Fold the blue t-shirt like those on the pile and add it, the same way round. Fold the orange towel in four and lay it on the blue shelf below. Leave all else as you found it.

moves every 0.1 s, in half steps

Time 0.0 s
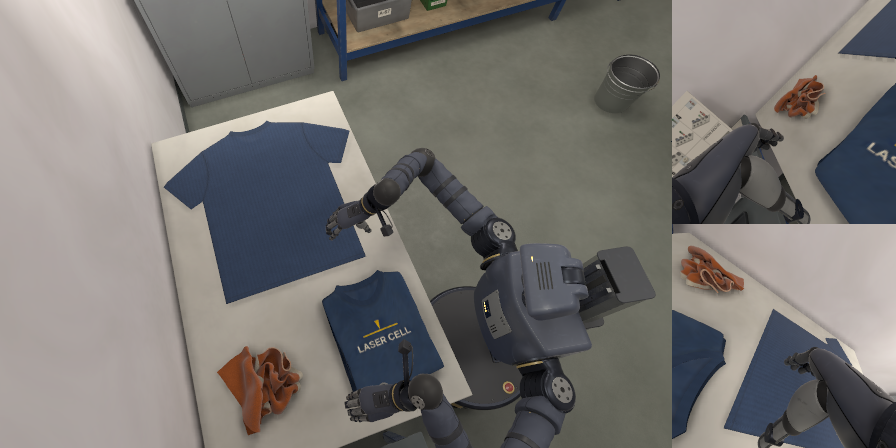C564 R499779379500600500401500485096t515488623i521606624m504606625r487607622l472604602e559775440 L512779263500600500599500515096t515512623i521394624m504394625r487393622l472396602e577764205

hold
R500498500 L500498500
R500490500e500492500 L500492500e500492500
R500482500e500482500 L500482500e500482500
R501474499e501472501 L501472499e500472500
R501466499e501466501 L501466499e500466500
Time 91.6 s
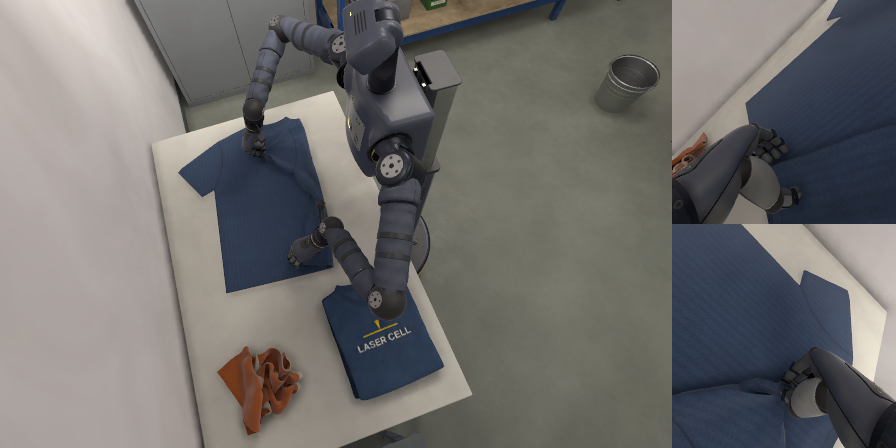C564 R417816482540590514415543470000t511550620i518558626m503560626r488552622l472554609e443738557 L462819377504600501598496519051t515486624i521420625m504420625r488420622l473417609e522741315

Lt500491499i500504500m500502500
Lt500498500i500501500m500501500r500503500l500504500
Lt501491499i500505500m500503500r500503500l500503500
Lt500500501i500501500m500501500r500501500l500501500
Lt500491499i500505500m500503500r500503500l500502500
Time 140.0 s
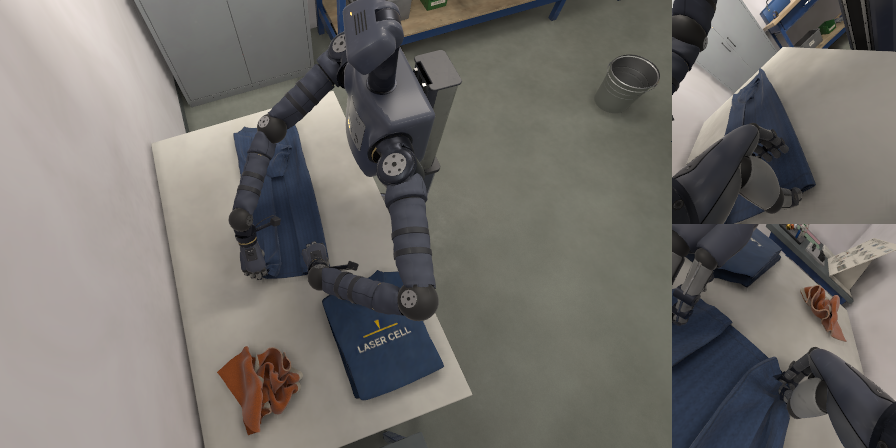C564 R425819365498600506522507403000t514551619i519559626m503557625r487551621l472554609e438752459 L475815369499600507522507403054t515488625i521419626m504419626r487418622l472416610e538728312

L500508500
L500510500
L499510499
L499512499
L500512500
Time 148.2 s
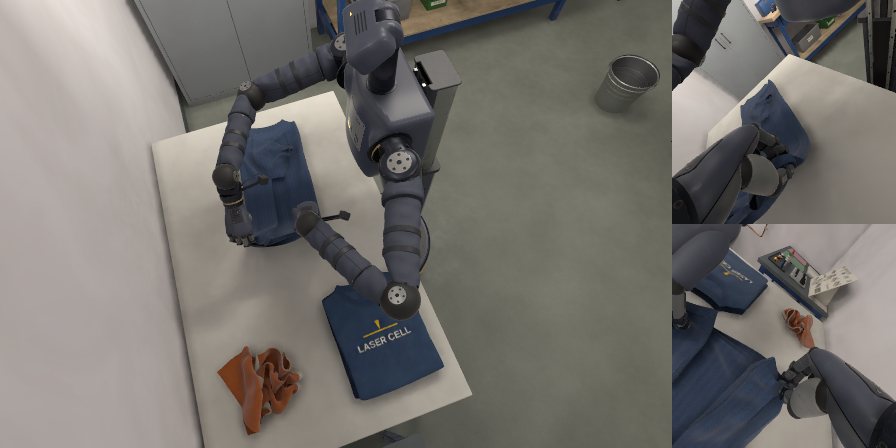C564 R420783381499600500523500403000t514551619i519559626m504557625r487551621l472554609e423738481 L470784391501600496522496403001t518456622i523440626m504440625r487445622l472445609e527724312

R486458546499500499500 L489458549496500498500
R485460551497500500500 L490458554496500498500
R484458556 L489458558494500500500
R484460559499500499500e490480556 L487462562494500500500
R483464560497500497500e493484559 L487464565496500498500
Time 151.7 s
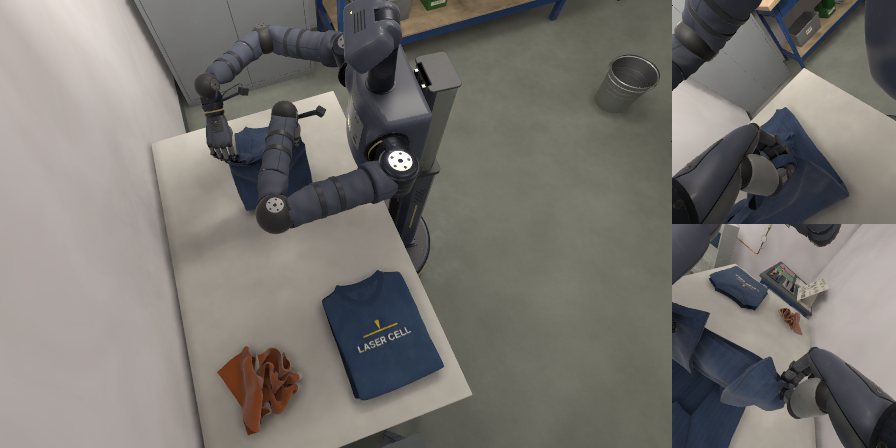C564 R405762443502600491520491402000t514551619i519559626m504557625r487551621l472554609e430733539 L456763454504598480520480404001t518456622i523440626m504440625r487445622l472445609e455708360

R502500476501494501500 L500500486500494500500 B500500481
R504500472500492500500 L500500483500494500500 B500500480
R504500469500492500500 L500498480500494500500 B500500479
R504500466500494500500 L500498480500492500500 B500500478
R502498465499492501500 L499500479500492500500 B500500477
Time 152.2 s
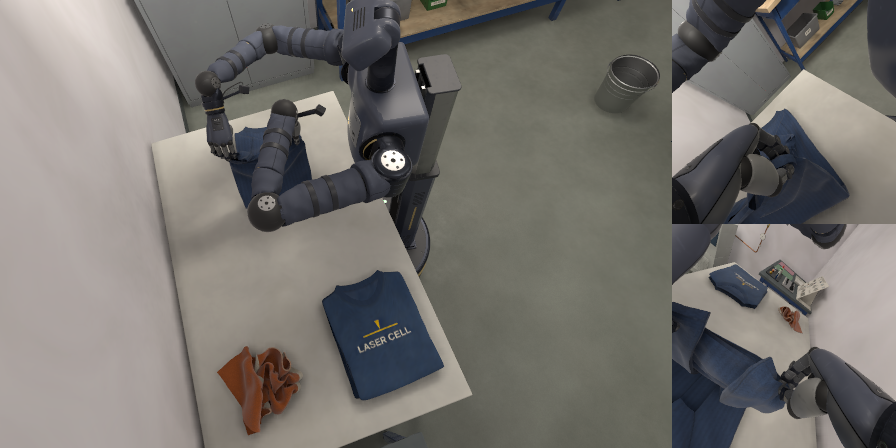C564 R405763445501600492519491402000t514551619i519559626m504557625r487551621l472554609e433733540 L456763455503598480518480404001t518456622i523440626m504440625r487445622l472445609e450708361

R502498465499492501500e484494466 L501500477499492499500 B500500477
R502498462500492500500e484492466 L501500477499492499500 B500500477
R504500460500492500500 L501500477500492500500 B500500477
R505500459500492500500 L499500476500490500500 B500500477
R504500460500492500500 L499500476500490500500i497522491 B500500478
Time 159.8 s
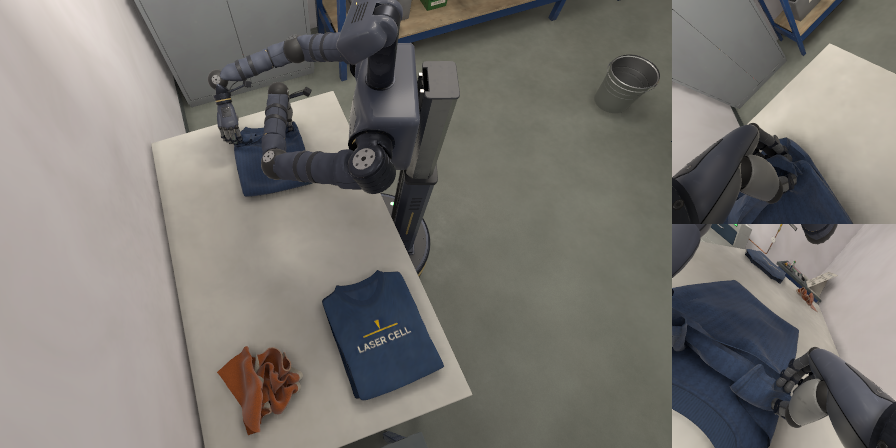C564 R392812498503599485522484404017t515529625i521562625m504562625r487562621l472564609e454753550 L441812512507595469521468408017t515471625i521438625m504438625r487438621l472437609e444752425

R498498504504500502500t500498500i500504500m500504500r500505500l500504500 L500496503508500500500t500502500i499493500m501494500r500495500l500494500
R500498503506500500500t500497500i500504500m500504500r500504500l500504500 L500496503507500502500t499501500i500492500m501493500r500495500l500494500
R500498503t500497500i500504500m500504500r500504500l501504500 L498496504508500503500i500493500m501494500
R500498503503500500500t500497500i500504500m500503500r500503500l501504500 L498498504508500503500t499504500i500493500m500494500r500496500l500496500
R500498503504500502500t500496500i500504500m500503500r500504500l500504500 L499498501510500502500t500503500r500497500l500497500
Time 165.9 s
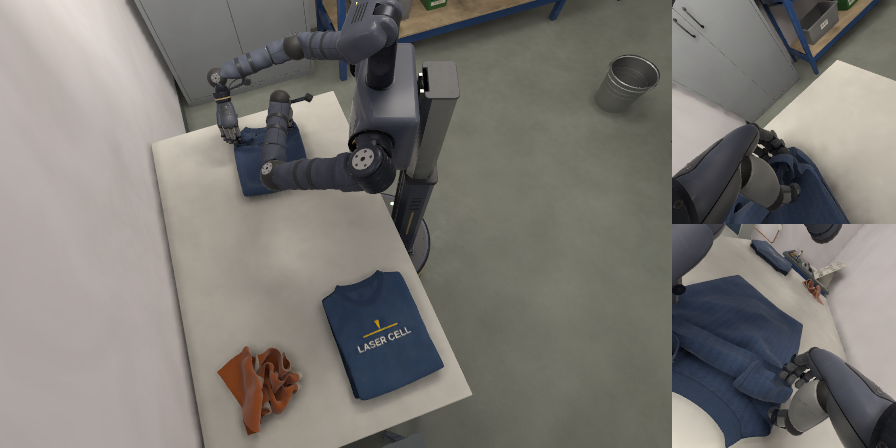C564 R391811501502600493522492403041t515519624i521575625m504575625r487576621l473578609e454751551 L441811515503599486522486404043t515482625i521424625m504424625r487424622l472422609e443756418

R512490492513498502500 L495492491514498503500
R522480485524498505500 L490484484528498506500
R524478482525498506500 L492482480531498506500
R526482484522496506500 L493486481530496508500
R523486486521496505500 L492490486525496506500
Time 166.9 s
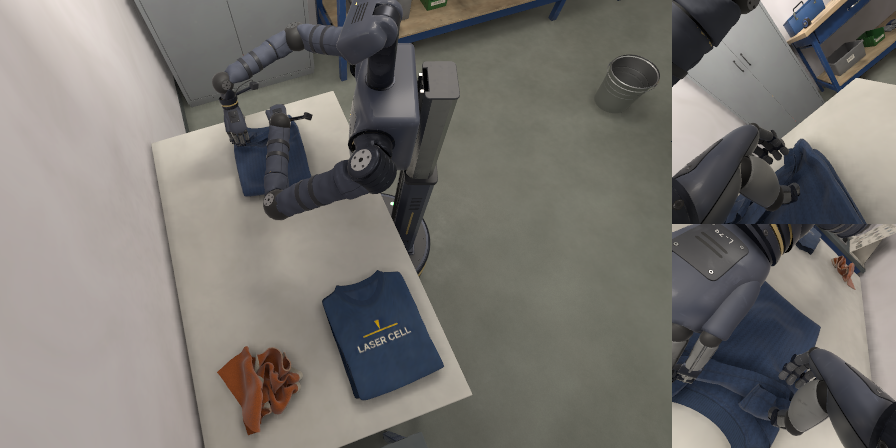C564 R400806497495598520525521406041t515519624i521575625m504575625r487576621l473578609e455745556 L436807510495598520525521406043t515482625i521424625m504424625r487424621l472422609e446765397

R509514495e500500500 L494514494
R507518496 L493516496
R504518496 L494516497
R507518496 L497516497
R506512497 L497512497
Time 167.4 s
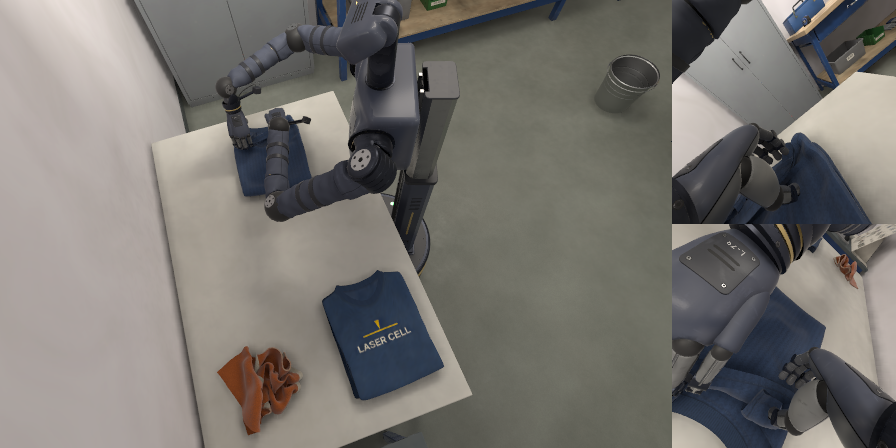C564 R402810495495598520525521405041t515519624i521575625m504575625r487576621l473578609e455747556 L435811509495598520525521405043t515482625i521424625m504424625r487424621l472422609e446766396

R503510500 L497508497
R500506503 L499504501
R500502506 L498502507
R497500511 L497500511
R497500517 L497498514
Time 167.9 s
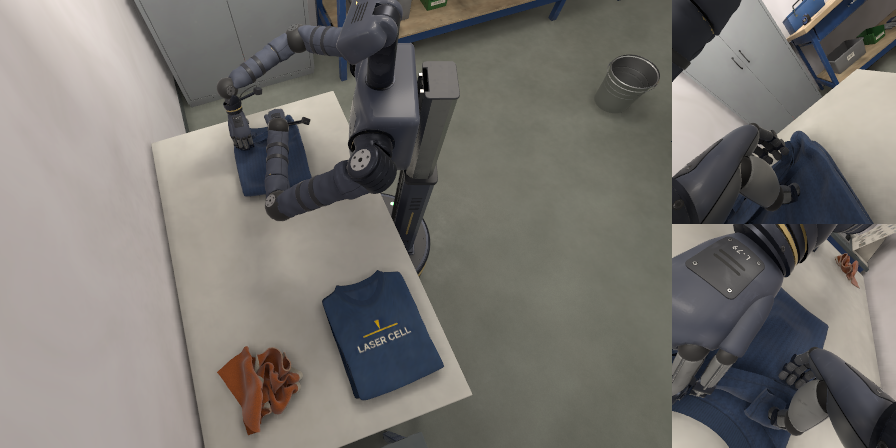C564 R402812497495598520525521405042t515519624i521575625m504575625r487576621l473578609e456747556 L434812510495598520525521405043t515482625i521424625m504424625r487424621l472422609e447766397

R495500521 L497498517
R494500522 L495500518
R494500522 L494500520
R492500521 L494500520
R492500521 L495498518
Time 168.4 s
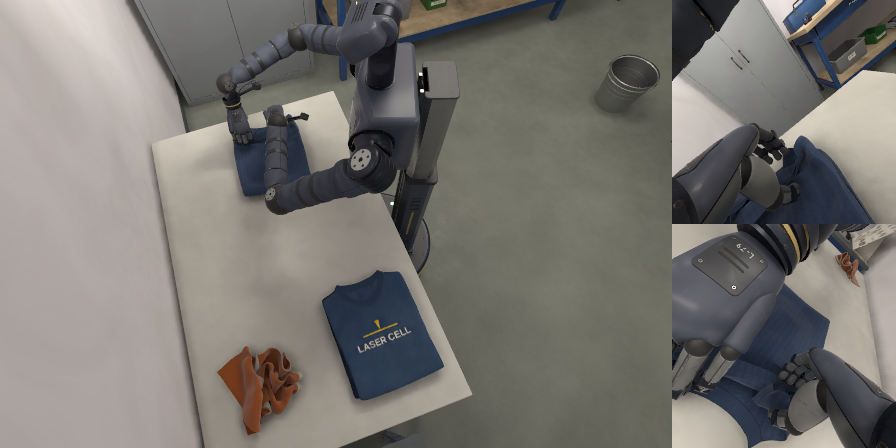C564 R400812503495598520525521405042t515519624i521575625m504575625r487576621l473578609e457747558 L433812515495598520525521405043t515482625i521424625m504424625r487424621l472422609e446765402

R494500520 L497498517
R495498518 L495500515e495492518
R495498518 L497500517
R494500520 L497500517
R495500521 L495500518
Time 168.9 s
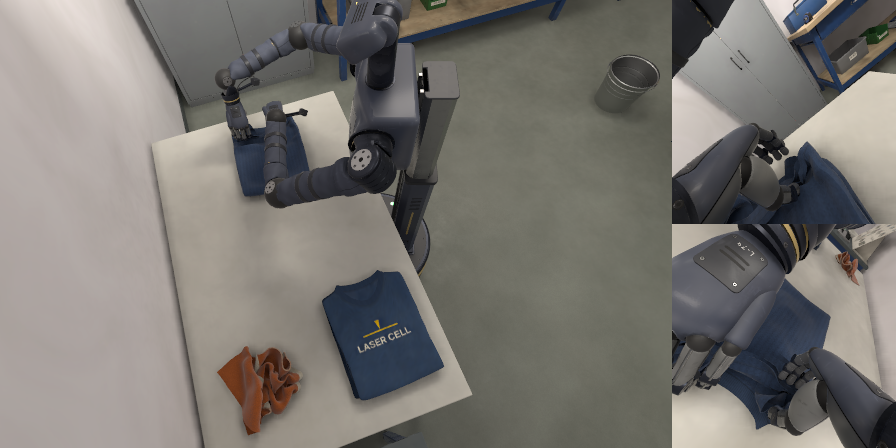C564 R398812508495598520525521405042t515519624i521575625m504575625r487576621l473578609e458747559 L431812519495598520525521405043t515482625i521424625m504424625r487424621l472422609e446764407

R495500521 L495500518
R494500520 L495500515
R495500518 L495498515
R495500518 L495498518
R495500518 L497500517
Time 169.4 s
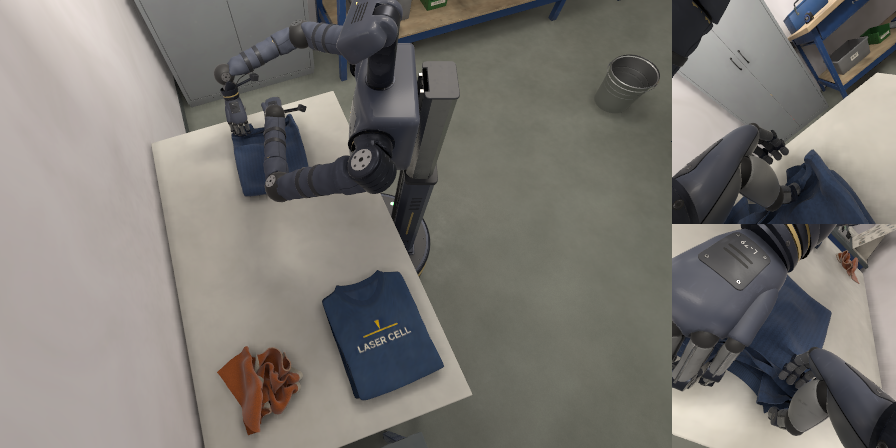C564 R397812514495598520525521405042t515519624i521575625m504575625r487576621l473578609e459746560 L430812524495598520525521405043t515482625i521424625m504424625r487424621l472422609e446763412

R497500517 L497500517
R497498517 L495500515
R497498517 L497498514
R495494515 L497496514
R497490514e500488506 L497490514
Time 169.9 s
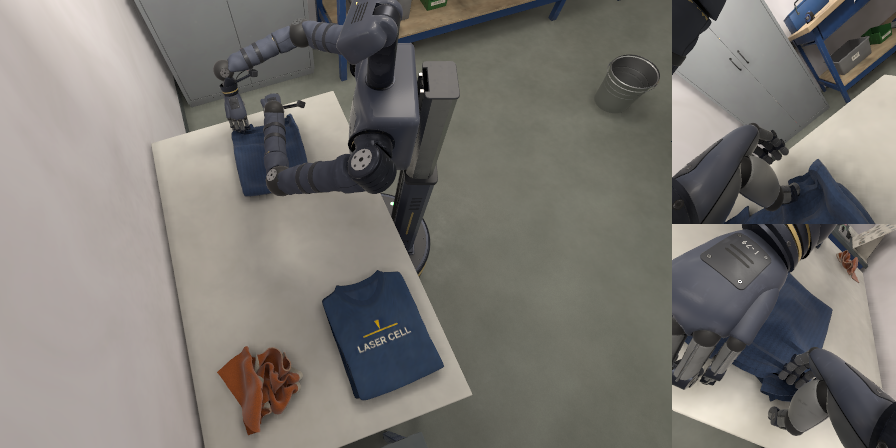C564 R396811518495598520525521405042t515519624i521575625m504575625r487576621l473578609e459746561 L429812529495598520525521405043t515482625i521424625m504424625r487424621l472422609e447762417

R497484514 L498484513
R498478513 L498480513
R498474510 L497476511
R498474510 L497476511
R498484507 L498484507
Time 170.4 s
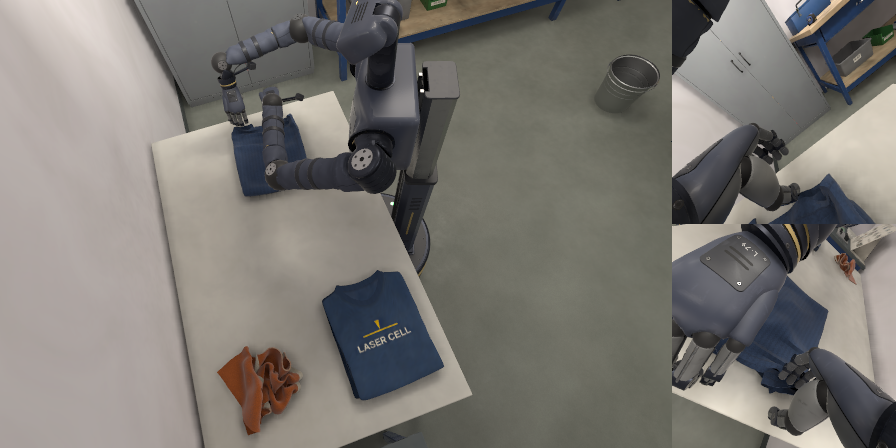C564 R395806522495598520525521405042t515519624i521575625m504575625r487576621l473578609e459742563 L428806532495598520525521405043t515482625i521424625m504424625r487424621l472422609e446759420

hold
hold
hold
R502496493t500499500i500501500m500501500r500501500l500501500 L503496494497498500500t500501500i500499500m500499500r500499500l500499500
R505494487497500500500t500497500i500503500m500503500r500503500l500503500 L504494490497496500500t500502500i500498500m500498500r500498500l500498500
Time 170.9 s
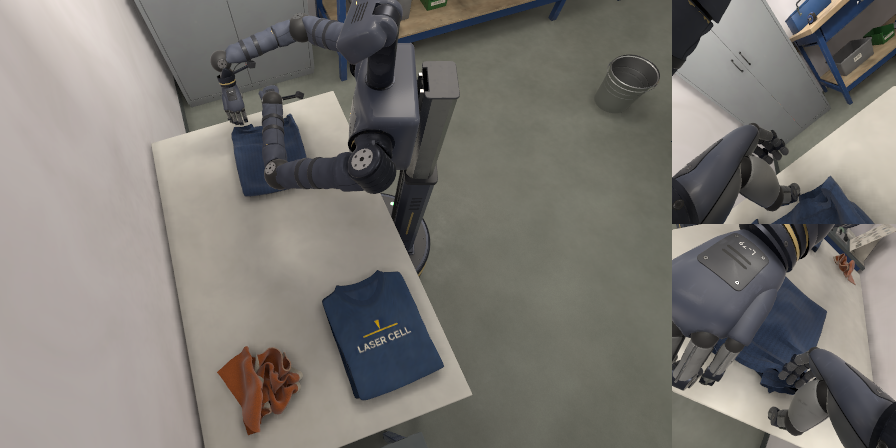C564 R395804521495598520525521405043t515518624i521576625m504576625r487576621l473578609e459742563 L429805532495598519526520405044t515482625i521424625m504424625r487423621l472421610e446759420

R506492483 L505490485497494500500
R508490482496500498500t500496500i500503500m500503500r500503500l500503500 L506490480496492498500t500504500i500497500m500497500r500497500l500497500
R508490479496500498500 L508490479496492498500t500503500
R509490478494500500500t500496500i500504500m500503500r500503500l500503500 L509492478496490498500t500504500i500497500m500496500r500496500l500496500
R509492472494500500500m500503500r500503500l500503500 L511492473493488498500i500497500
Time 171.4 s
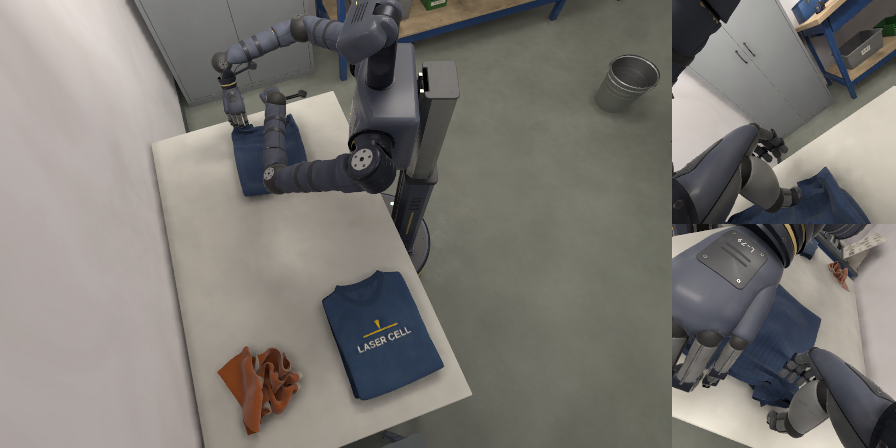C564 R397802516496599516525516405053t515513624i521581625m504581625r487581621l472583609e460742564 L430803526495599515534516407052t515487625i521420625m504419625r487419621l472416610e445759416

R511494471494500497500t500497500i500503500m500503500r500504500l500503500 L512492469493486498500t500503500i500496500m500497500r501496500l501497500
R512496466494500497500t501497500i500503500m500504500r500504500l500503500 L512496464496484498500t500504500i500496500m500497500r501497500l501497500e496504476
R512498461494502500500t501496500i500503500l500503500 L512498458494480497500i500497500m500497500r500497500l500497500
R511500454493502498500t500495500i500505500m500505500r500505500l501502500 L514500448493474496500t500505500i500495500m500495500r500495500l500498500
R511502451493500498500i500503500m500503500r500503500l500503500e493504490 L514502442493470496500i500497500r500496500l500497499
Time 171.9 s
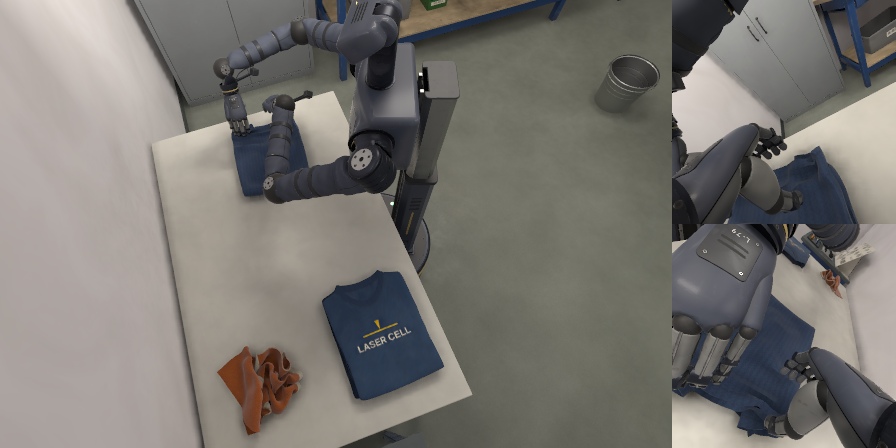C564 R401802505498599510525510404064t515507624i521586625m504587625r487587621l473588609e459744562 L434802514495600508552510415064t514493625i521413625m504414625r488413622l472412609e445762409

R510502455494500500500t500496500i500505500m500504500r500504500l500503499 L511502445494472497500t501505500i500496500m500495500r500496500l500496499
R508502462494502500500t500496500m500503500r500503500l500503499 L508502454496476498500t501504500i500496500m500496500r500496500l500496499
R506504466496502498500t500496500i500504500m500504500r500504500l500505498 L508502459496478498500t500504500i500496500m500496500r500496500l500496499
R506504469496500498500t500496500i500503500m500504500r500504500 L507504461497480497500t500504500i500496500m500496500r500496500l500497499
R506504469496500498500t500497500i500503500m500504500l500504498 L507504461497480497500
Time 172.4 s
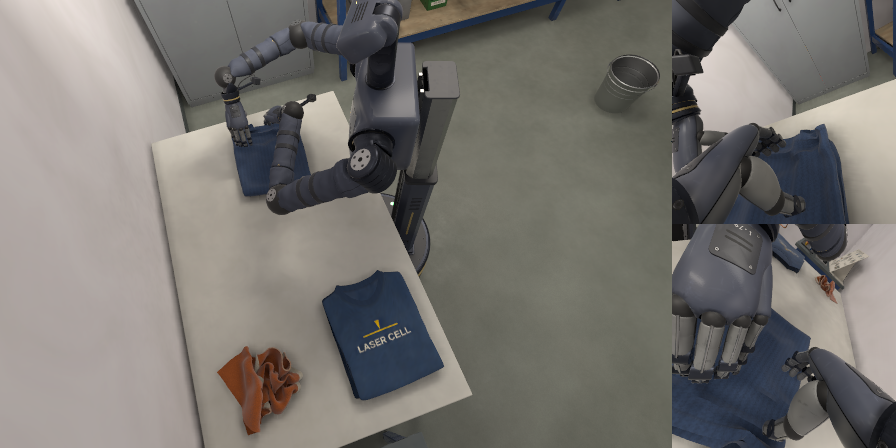C564 R403802494499600506524506403076t515501624i521592625m503592625r487593621l473592608e458746560 L436803501496600505570506429077t515499625i521407625m504407625r488407622l472406607e447766402

R505504468t500496500i500504500m501504500r500503500l499505498 L507504461496478496500t500504500i500497500m500497500r500497500l500497499
R505502468497502500500r500503500 L507502461497478497500e502506484
R505504468496502498500t500496500i500504500m500503500r500504500l499506498 L505504459497478497500t500504500i500496500m500496500r500496500l500497498
R505506462494500500500m500503500r501504500 L507506452496476496500
R505508456494500500500t500497500i500503500m500504500r501504500l500504498 L508508445496472496500t500503500i500497500m500496500r500496500l500496498
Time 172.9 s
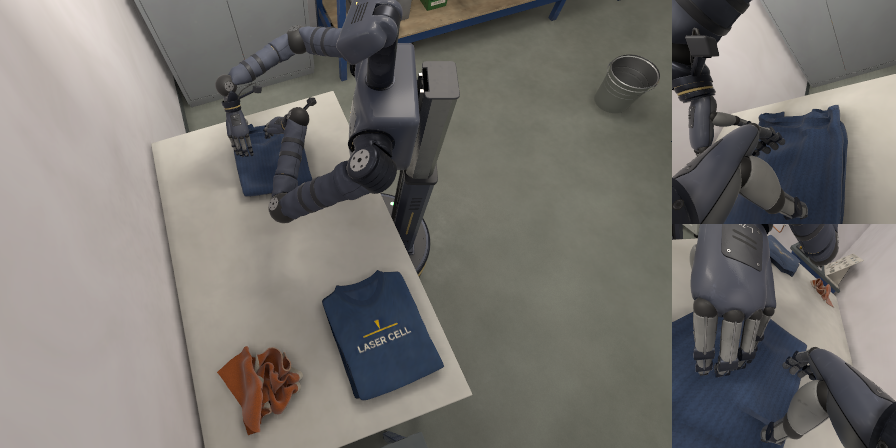C564 R404804485499600502523502403087t515496624i521598625m504597625r488598621l472598606e456749556 L438804489499600501585502447087t515504625i521402625m504402625r487402622l473405607e449769396

R507510461r500502500e490504484 L508510451497476497500i500498500m500498500r500498500
R506512472 L507510463499482499500
R503512483497502500500 L505512479
R503516492 L503516489
R502520496500500500500 L502520496499500499500
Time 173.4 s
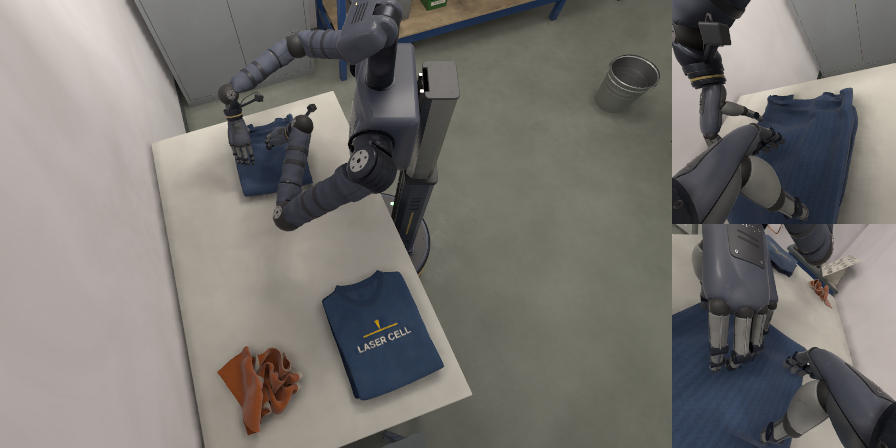C564 R405808479500600500522500403090t515494624i521599625m504599625r487600621l472600605e455751553 L440807481500600500590500456090t515506625i521400625m504401625r487400622l473402605e452773391

R502522496 L502522496
R500522497 L502524496
R501522499 L500524497
R501522499 L500522500
R500518500 L500518500e501500499
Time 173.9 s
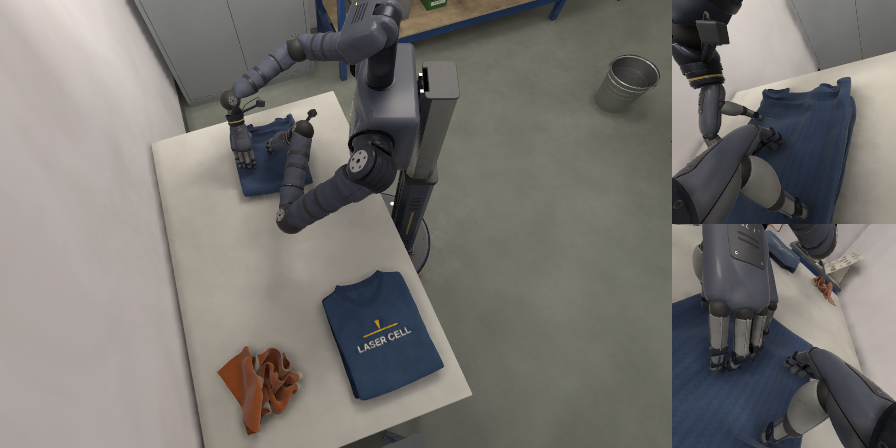C564 R405814478500600501523501403090t515494624i521599625m504599625r487600621l472600605e455753551 L440814481500600500590500456090t515506625i521400625m504401625r487400622l473402605e454775390

R500510500
hold
hold
hold
R500500500 L500502500
R500504500
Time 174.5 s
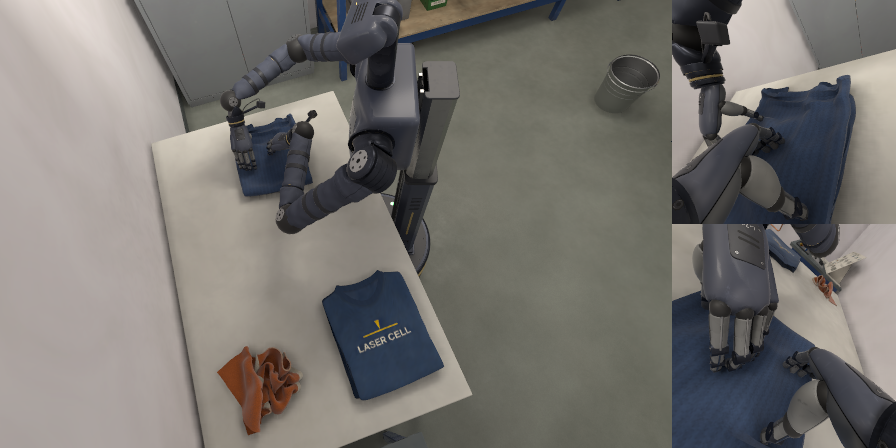C564 R405815478500600501523501403090t515495624i521599625m504599625r487600621l472600605e455754551 L440815481500600500590500456090t515506625i521400625m504401625r487400622l473402605e454775389

R500506500 L501504499
R500506500
R500504500 L500502500
R500504500 L500502500
R500506500 L501502501
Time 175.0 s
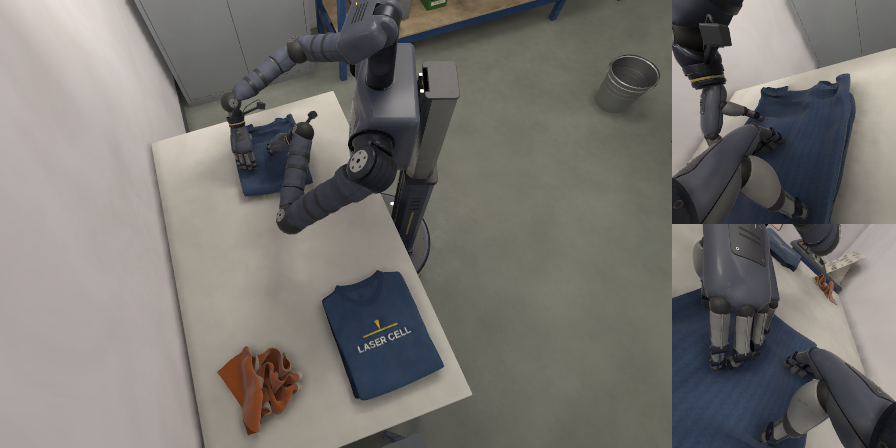C564 R405816478500600501523501403090t515495624i521599625m504599625r487600621l472600605e455755551 L440815481500600500590500456090t515506625i521400625m504401625r487400622l473402605e454775389

R500506500 L500504500
R500506500
R500506500 L500502500
R500506500
R500506500 L500502500
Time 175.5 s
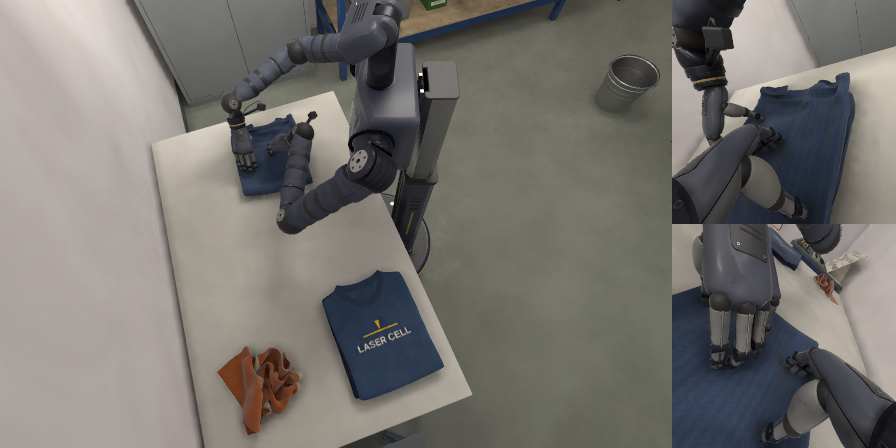C564 R405818478500600500523501403090t515495624i521599625m504599625r487600621l472600605e456755550 L440816481500600500590500456090t515506625i521400625m504401625r487400622l473402605e454775389

L500504500
R500504500
Ri499500500
L500502500
R500504500t500499500
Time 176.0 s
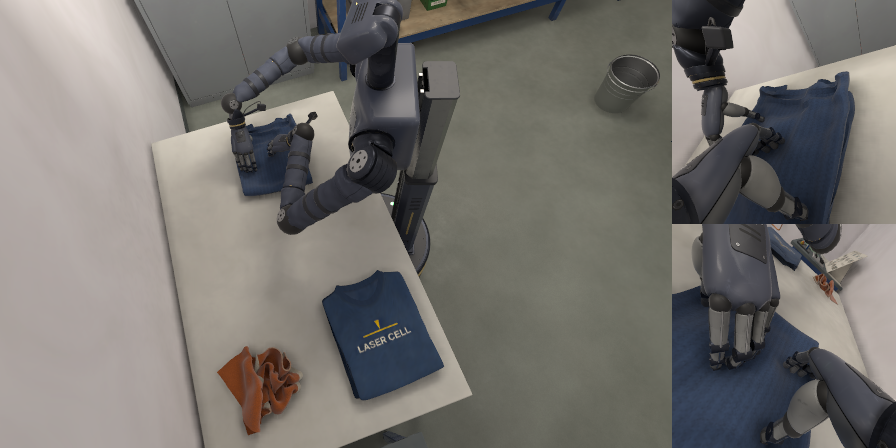C564 R405818478500600500523500403090t515495624i521599625m504599625r487600621l472600605e456756550 L440817481500600500590500456090t515506625i521400625m504401625r487400622l473402605e455775389

L500502500
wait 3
Lt500500499
hold
Rm499500501
Lt501500500
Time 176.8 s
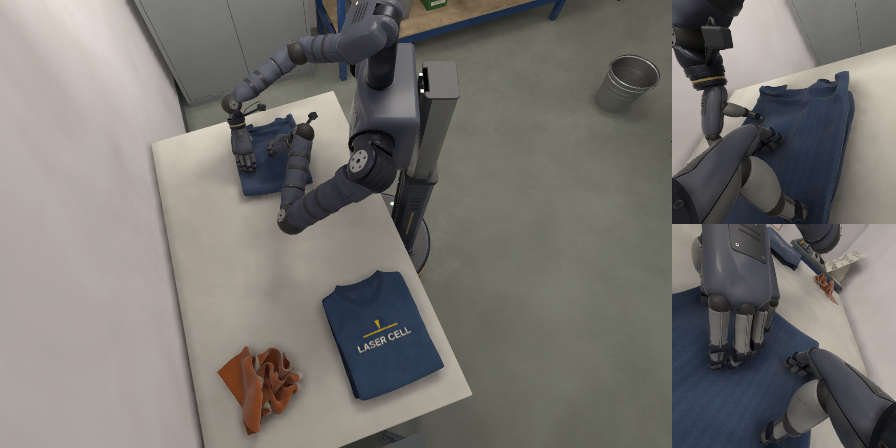C564 R405818478500600500523500403090t515494625i521599625m504599626r487600621l472600605e456756550 L440817481500600500590500456090t515506624i521400625m504401625r487400622l473401605e455775389

hold
Ri501500500
hold
Rm500501500 Lt500499501
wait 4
Rt500500499m500501499
hold
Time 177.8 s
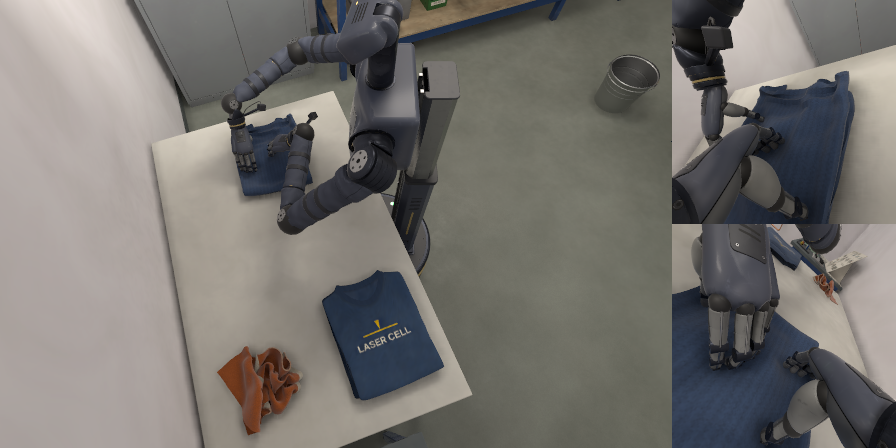C564 R405818478500600500523500403090t515494624i521599625m504599625r487600621l472600605e456756550 L440817481500600500590500456090t515505625i521400625m504401625r487400622l473401605e455775389

L500502500
R501506501 L500504500
hold
Rt500500501m500501501 L500504500
hold
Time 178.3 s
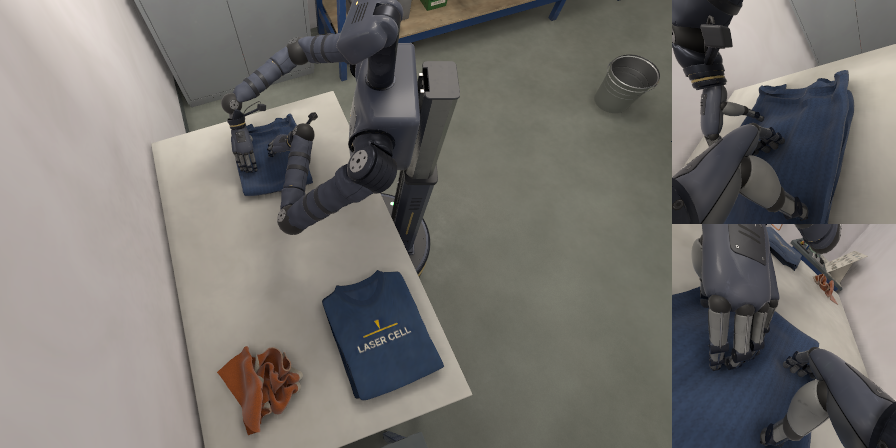C564 R405818478500600500523500403090t515494624i521599625m504600625r487600621l472600605e456756550 L440817481500600500590500456090t515506625i521400625m504401625r487400622l473401605e455776389

R500506500 Lt500500499
L499502499
L499504499
hold
L500504500
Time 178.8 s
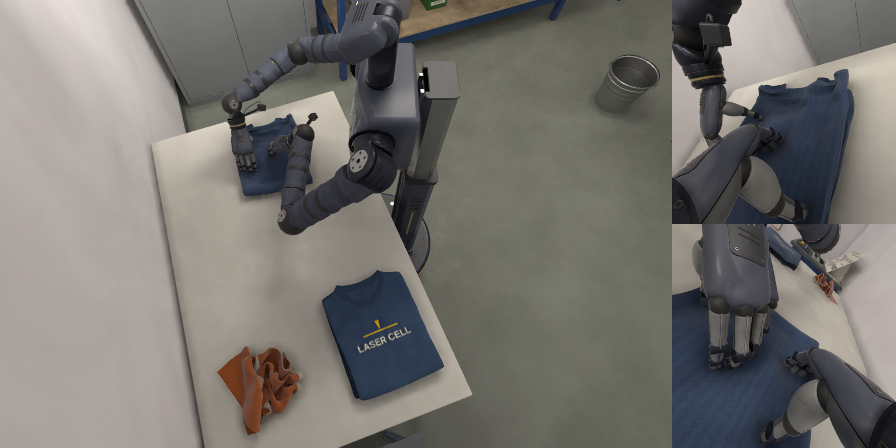C564 R405818478500600500523500403090t515494625i521599625m504599625r487600621l472600605e456756550 L440818481500600500590500456091t515506624i521400625m504401625r487400622l473401605e455776389

Ri499500500
L499504501t501499501
Rm500501500
hold
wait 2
R500506500501502499500 L497504497500502500500t501498501
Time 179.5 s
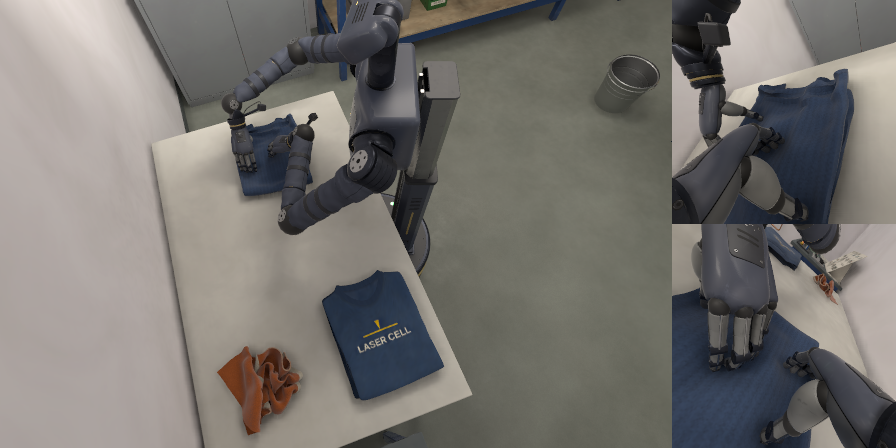C564 R405818478500600500523500403090t515494625i521599625m504599625r487600621l472600605e456756550 L440818481500600500590500456091t515506624i521400625m504401625r487400622l473401605e455776389

R499506501501506499500t500500499i500500501 L496504493500506500500i500501501
R497508503501508499500 L496504490500508500500
R496506504501510499500i501500500 L495504489500510500500t499499500
R494506503501512499500t501499500m499500501 L493504487500512500500m500501500r500503500l500502501
R494506503501512501500i500500499m499499501 L495504486500512500500t498496500i500502500m500502500r500505500l500503502
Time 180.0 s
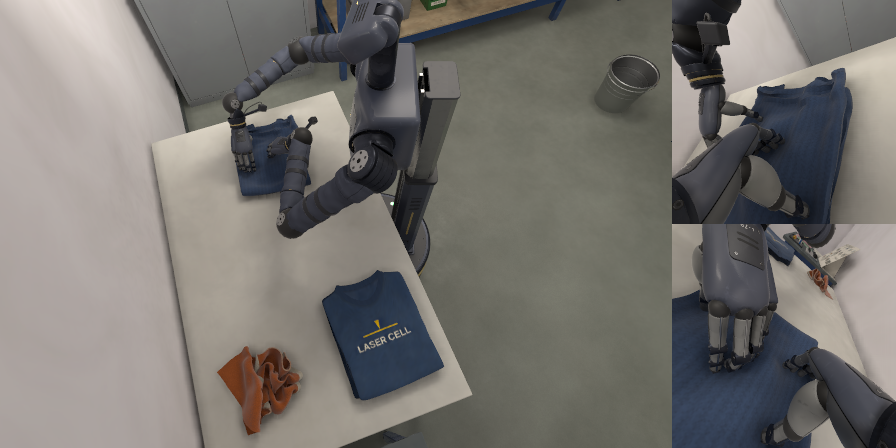C564 R405818478501600500515500401089t514495624i521598627m505600625r487600621l472600605e457756551 L439818479500600500586500449089t517505625i521401626m504401625r487401622l473402606e454774385

R496506504501512501500t502499500i500502498 L495504486500512500500t498491502i500505501m500504501r500505500
R496508504501514499500t502500500i500503497 L493506484500512500500l500502501
R494506503501514499500 L493506484500514500500t499496500i500502500m500502500r500502500
R494506503503516500500i500502496 L492506483500514500500
R494508503503516500500t501499501i500502498 L491506481500514500500t498496500i500502500m500501500
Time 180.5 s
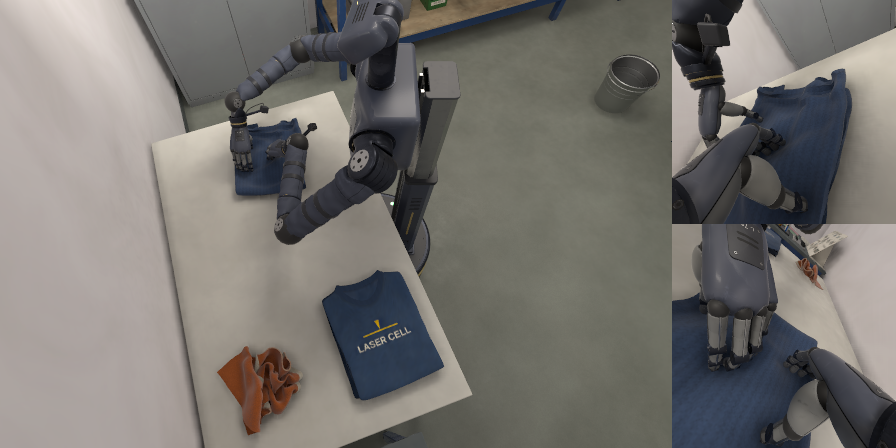C564 R404818479500600500503500400090t515495624i521600624m504600626r487600621l472600605e458756553 L438818475500600500579500439081t517499626i521404626m504404625r488406622l473405607e453772379

R494506506501516499500 L491504481499514501500t498498500m500502500r500501500l500501500
R494506506501516499500i500499502m498499500 L491506481500516500500t498499500i500501500r500502500l500501501
R494508506501516501500 L491506481500516500500t498502500m500501500
R496508504501518501500i500498502 L489504480500516500500t498503499i500499499
R496506504501518499500t500499499m499499500 L489506480500518500500
